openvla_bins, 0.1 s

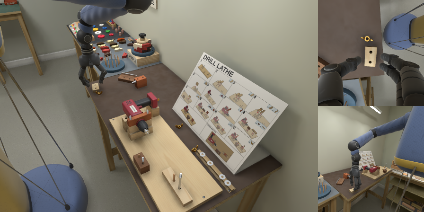R -372 -141 1282, 0 78 63, -95 19 -24, 50, tips 0 -37 177, 15 35 178, -15 35 178. Base. Camera 749, 0 -78 -63

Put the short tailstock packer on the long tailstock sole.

128 131 129 128 128 128 84 128 128 128 128 128 128 128 128 128 128 128 128
